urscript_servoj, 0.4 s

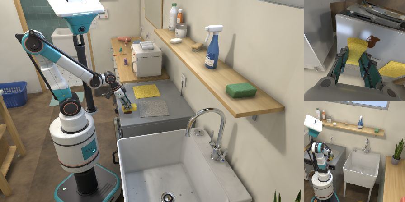R joints -57 -13 136 -6 66 13, 257 302 959, 30 29 -91, -71 71 -1, 40. Torso joints 50. Camera 1068 -672 1786, -45 72 -53, 85 53 0
servoj([-0.9897, -0.2331, 2.3708, -0.1023, 1.1445, 0.2278])
rq_move(171)
set_torso([0.050])

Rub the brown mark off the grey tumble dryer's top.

servoj([-0.9887, -0.2570, 2.3340, -0.1020, 1.1444, 0.2266])
rq_move(176)
set_torso([0.021])
